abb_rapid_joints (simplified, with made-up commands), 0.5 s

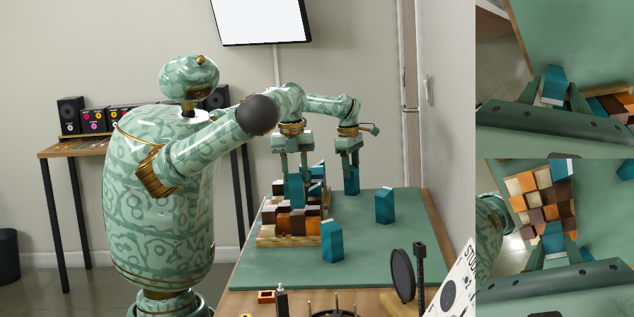R joints 135 22 -97 112 -95 102 -35, 422 -43 183, 0 0 -100, 100 1 0, 37. L joints 123 56 -108 94 131 -103 43, 560 338 86, 1 0 -100, -42 -91 0, 54. Torso joints 187. Base. Camera 608 -1713 638, -19 95 -23, 98 17 -10
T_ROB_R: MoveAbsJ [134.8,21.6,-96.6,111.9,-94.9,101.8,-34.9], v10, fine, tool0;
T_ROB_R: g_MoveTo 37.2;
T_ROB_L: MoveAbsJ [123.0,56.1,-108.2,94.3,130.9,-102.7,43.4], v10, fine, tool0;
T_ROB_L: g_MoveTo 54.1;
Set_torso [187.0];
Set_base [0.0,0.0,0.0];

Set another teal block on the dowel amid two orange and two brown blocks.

T_ROB_R: MoveAbsJ [131.2,21.5,-98.4,114.0,-97.4,98.5,-32.2], v80, fine, tool0;
T_ROB_R: g_MoveTo 27.3;
